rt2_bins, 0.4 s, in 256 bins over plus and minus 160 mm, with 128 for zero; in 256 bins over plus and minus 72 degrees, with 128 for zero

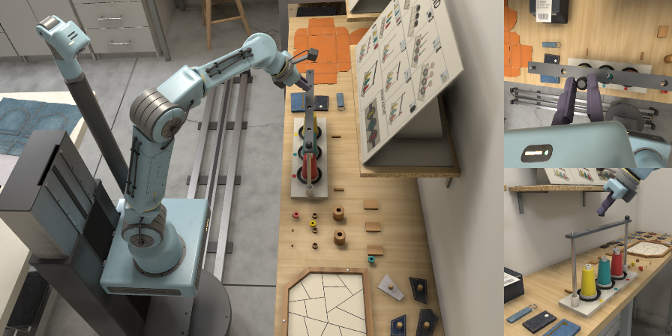R 511 330 277, 60 19 -78, 28 -96 -2, 17. Base. Camera 538 -698 1169, -13 63 -77, 99 9 -10

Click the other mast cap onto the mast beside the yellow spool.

0 136 198 122 126 130 131 255 128 128 128
